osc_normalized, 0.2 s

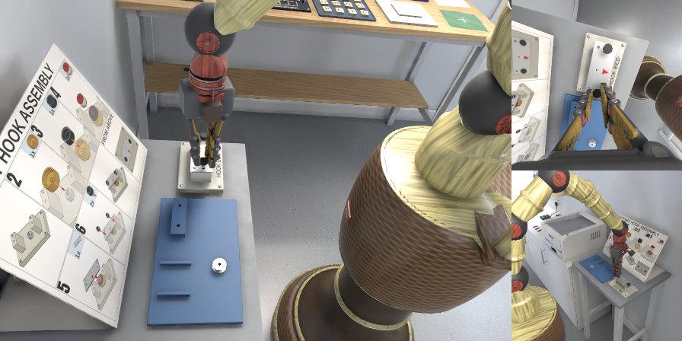R 567 55 87, 0 0 -100, -90 -44 0, 16. Camera 478 633 658, -3 -70 -71, -99 -9 13

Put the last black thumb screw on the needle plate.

[0.000, 0.002, -0.022, 0.000, 0.000, 0.000, 0.81]
